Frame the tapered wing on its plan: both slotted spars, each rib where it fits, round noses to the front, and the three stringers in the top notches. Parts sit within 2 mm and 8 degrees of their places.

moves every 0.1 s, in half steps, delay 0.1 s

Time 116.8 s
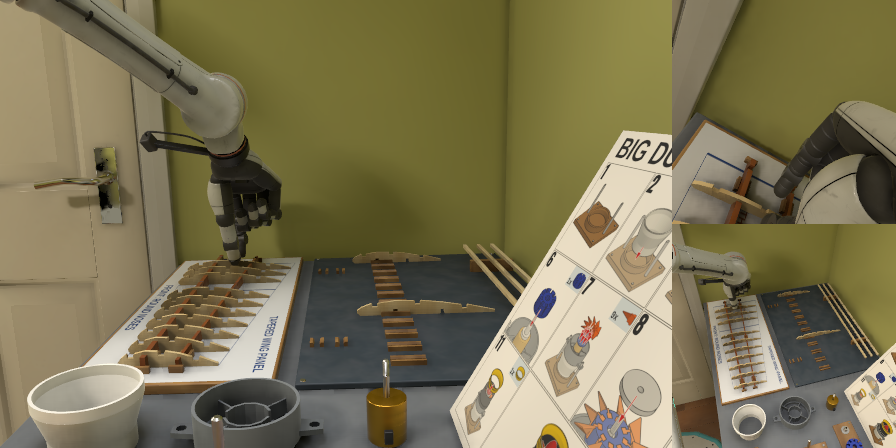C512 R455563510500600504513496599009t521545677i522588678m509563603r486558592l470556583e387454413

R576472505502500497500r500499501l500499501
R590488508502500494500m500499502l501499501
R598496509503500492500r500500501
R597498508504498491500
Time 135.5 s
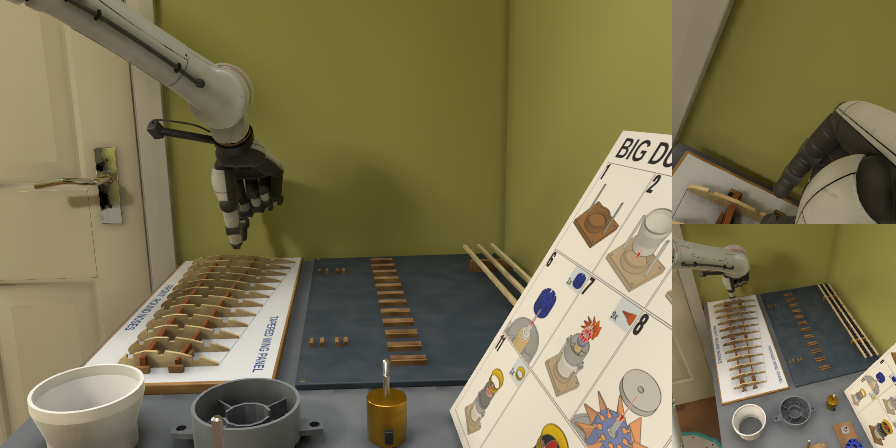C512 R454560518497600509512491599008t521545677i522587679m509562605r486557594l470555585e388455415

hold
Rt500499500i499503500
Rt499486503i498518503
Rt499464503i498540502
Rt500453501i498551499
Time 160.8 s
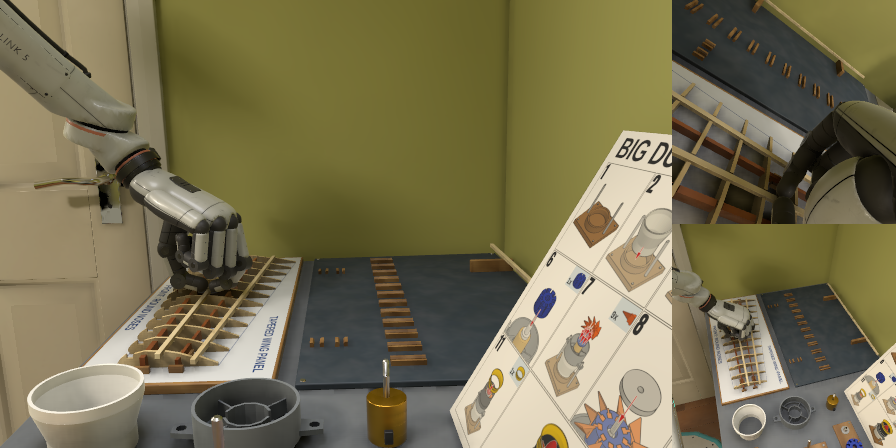C512 R450571463501600496598499481000t524554655i527577657m510562595r486560584l470558576e366446399

R501476498t500493500i499508500m500500505r500499503l500499502
R511466498t500488500i498512499m499499507l499500504
R527460498t500484502i498515499m499500508l499500504
R557468498500498500500t499483503i498516499m500500506r500500503l500500504
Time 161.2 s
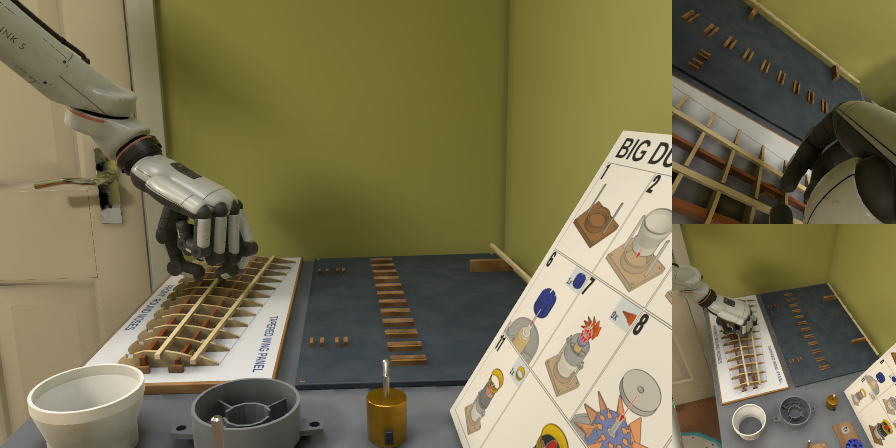C512 R453564463501600496598499481012t524542655i525590657m509561601r486559587l469558579e365446397

R582482497501496498500t495484511i497517509
R598492496501496498500t497486517i497517520m500500502r499500503
R598496496501494496500t502484517i498516519r499500503l501499502
R598498496502492494500t502490510
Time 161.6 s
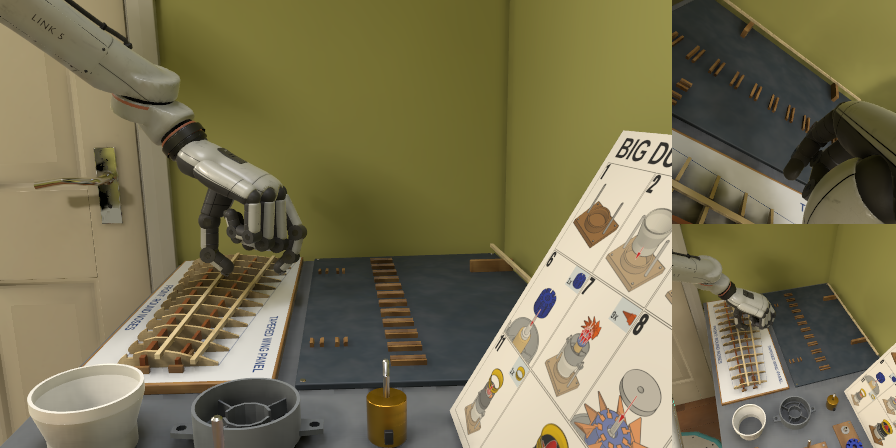C512 R473562463501600497599499485045t521521673i521613675m509562605r486559590l469557582e373447402

R598500496502494494500t500495504r500500502
R601498496502494494500t500500501r500499502l501499501
R600498498503492492500t501499500
R600498498503492492500t500499500
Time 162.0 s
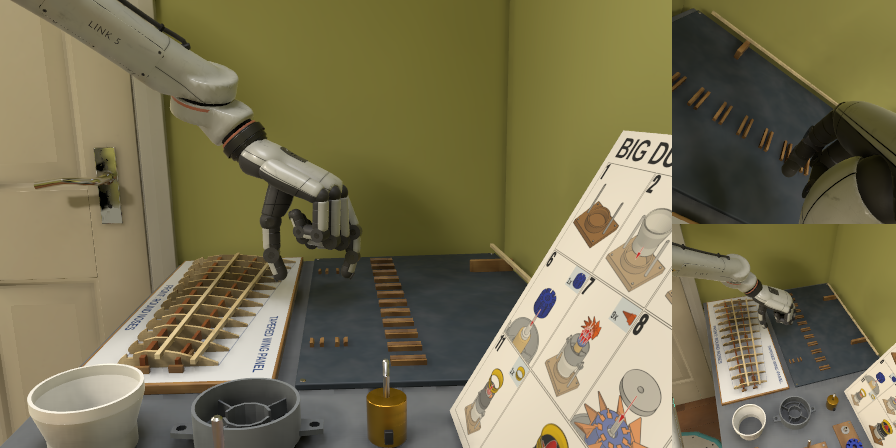C512 R495562463503600498600497491051t523517677i522617678m509562605r486558593l470556584e385452407

R598498496503492492500r500499501
R598498496503494492500t498500500
R596498495502494494500
R598498496502494494500
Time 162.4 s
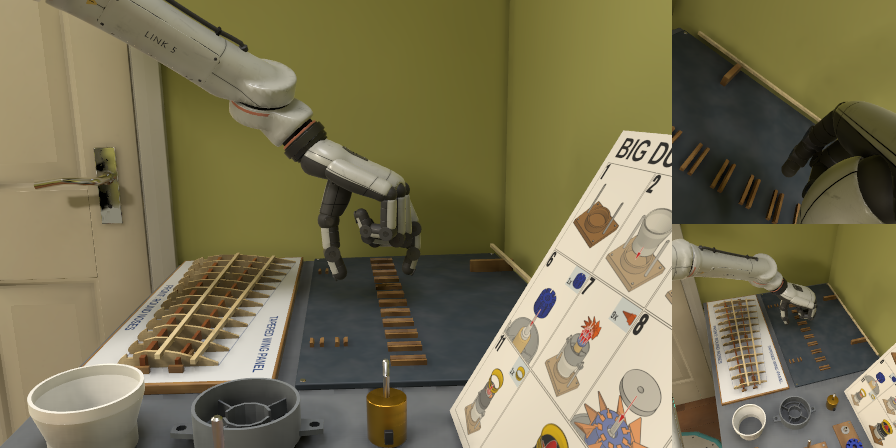C512 R517562463505600499600495496052t521516677i522617678m509562605r486557594l470556584e398459411

R598498496502496494500
R598498496502498494500
R598498496
R600498498
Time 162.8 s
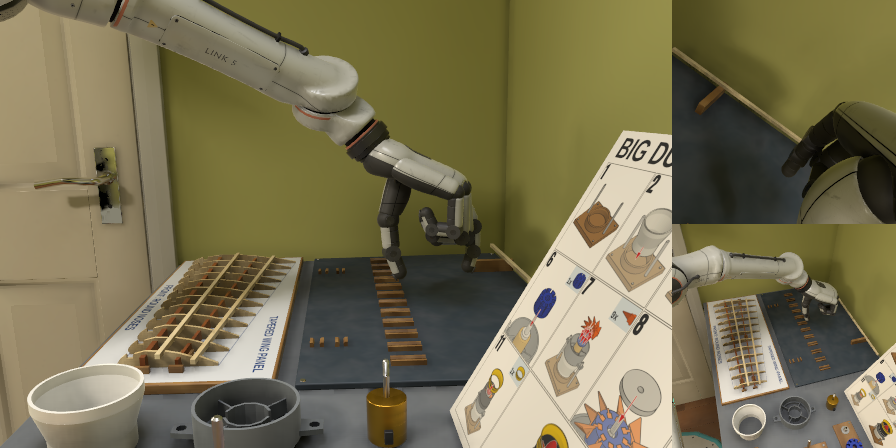C512 R539562462507600500600493499052t521516677i522617678m509562605r486557594l470556584e413470414

R594500498501500496500
R581500499
R562502497
R541504499
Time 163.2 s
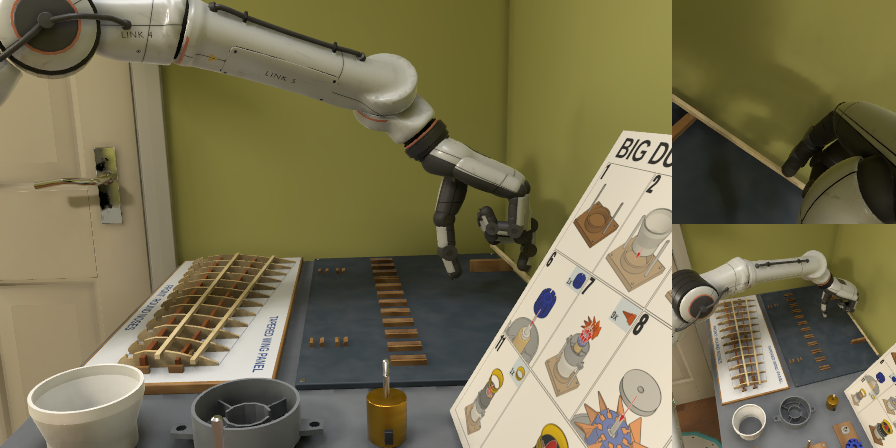C512 R556563463507600500600493499052t521516677i522617678m509562605r486557594l470556584e425485416

R524508498
R508506499
R501500498
hold
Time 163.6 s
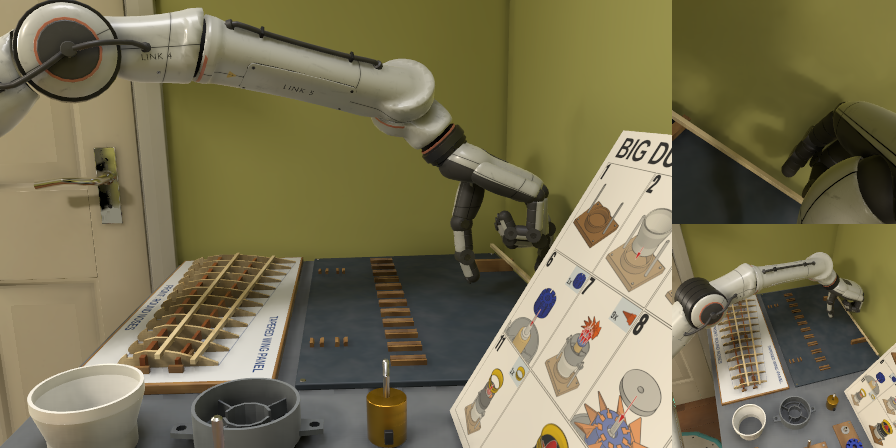C512 R560564463508600500600492499052t521516677i522617678m509562605r486557594l470556584e427488417

hold
hold
hold
R498500499
R498506499
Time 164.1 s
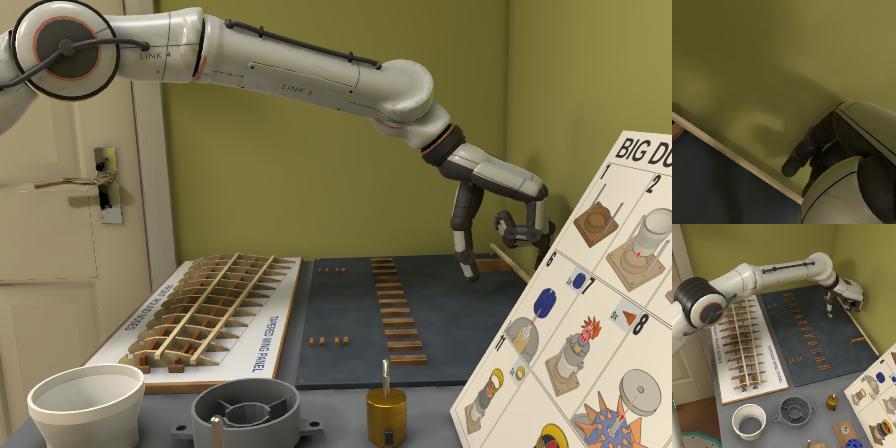C512 R560564463509600500600491499052t521516677i522617678m509562605r486557594l470556584e427488417

R498510499
R498510499
R498508499
R497508498
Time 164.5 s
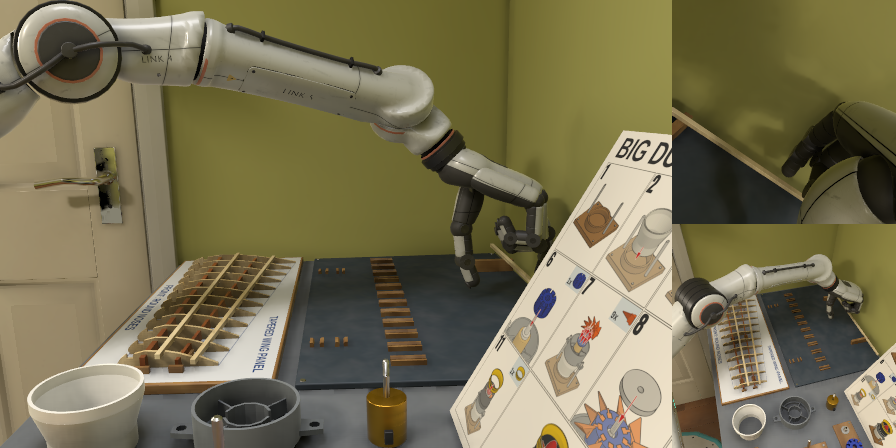C512 R560566463508600500600492499052t521516677i522617678m509562605r486557594l470556584e428489417

R497508498
R497506498
R492504497
R488500499
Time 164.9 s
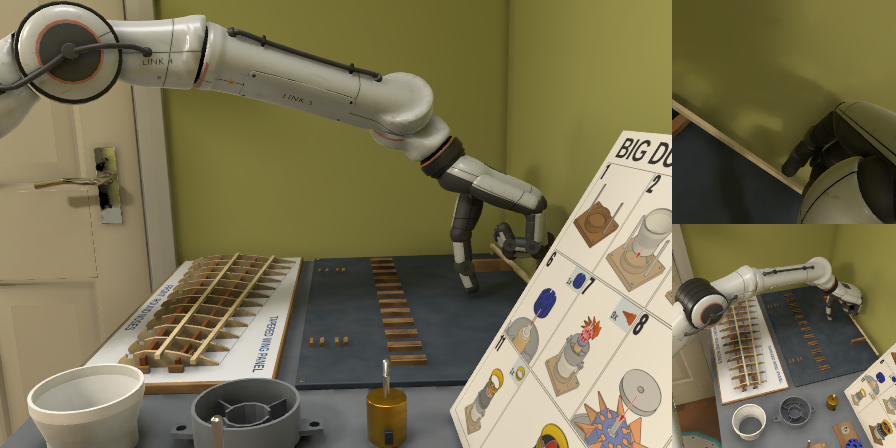C512 R559569463508600500600492499052t521516677i522617678m509562605r486557594l470556584e427488417

R487498498
R487498498
R487498498
R487496498
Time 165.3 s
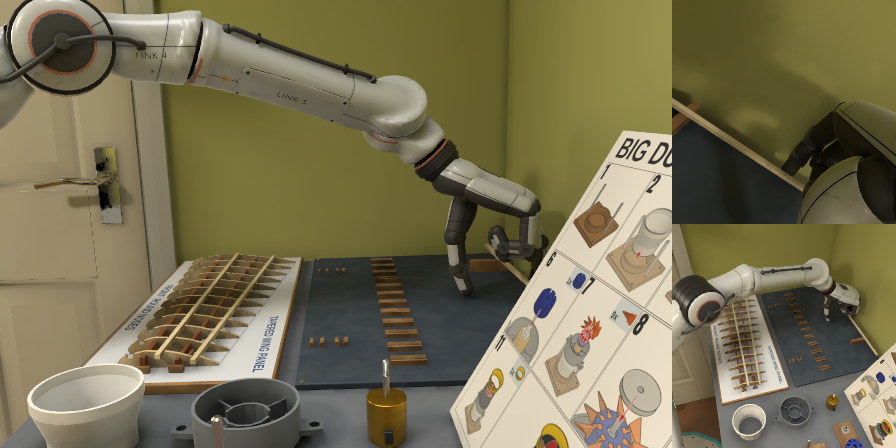C512 R557569463509600500600491499052t521516677i522617678m509562605r486557594l470556584e425485417

R487498498
R487496498
R486498499
hold
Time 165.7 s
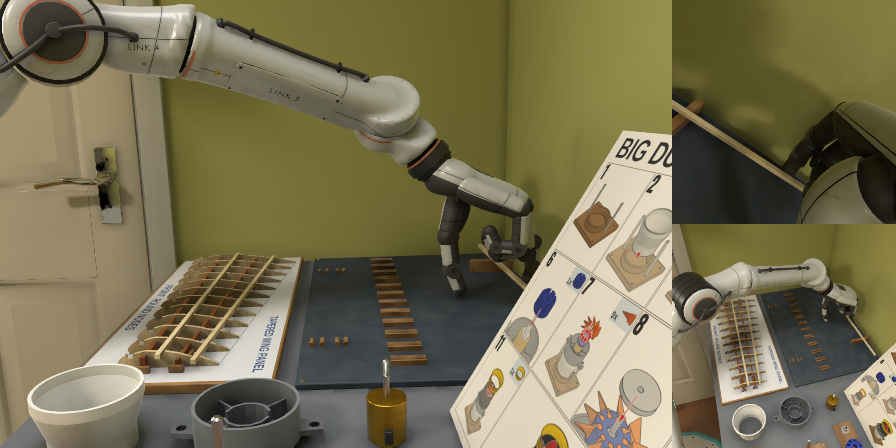C512 R554569463509600500600491499052t521516677i522617678m509562605r486557594l470556584e424483416

hold
hold
hold
R500492497t500504500i500495499
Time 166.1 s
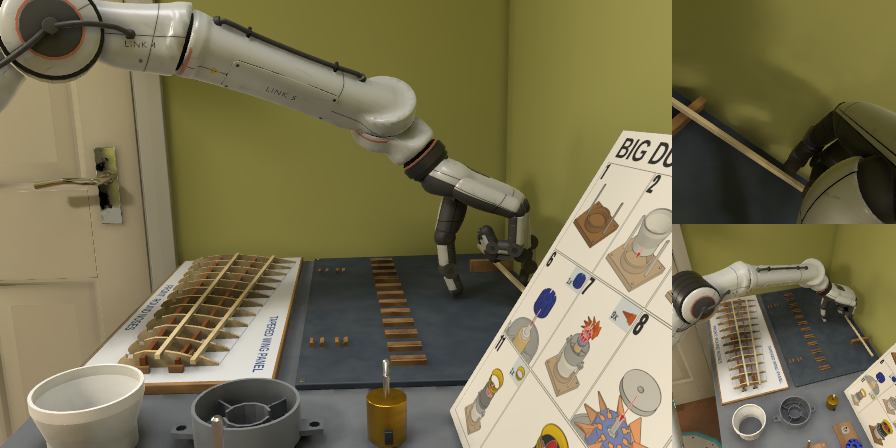C512 R554569463509600500600491499052t521516677i522617678m509562605r486557594l470556584e424483416

R501486498t501507495i500490488
R501482498t501511486i501488482
R500484497t501510483i502489482
R500490497t500504490i502490490
